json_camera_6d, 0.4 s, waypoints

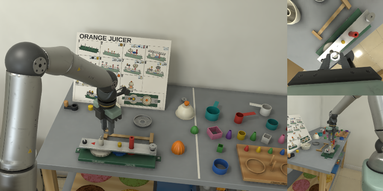R -140 130 1254, -5 81 59, 71 45 -55, 31. Base. Camera 990, 5 -81 -59
{"arm": {"position": [-0.140, 0.130, 1.254], "rotation": [0.706, -0.388, 0.592, 0.706, 0.448, -0.549], "gripper": 0.031}, "base": [0.000, 0.000, 0.000]}

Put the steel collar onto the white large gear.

{"arm": {"position": [-0.167, 0.140, 1.263], "rotation": [0.649, -0.424, 0.632, 0.759, 0.417, -0.500], "gripper": 0.021}, "base": [0.000, 0.000, 0.000]}
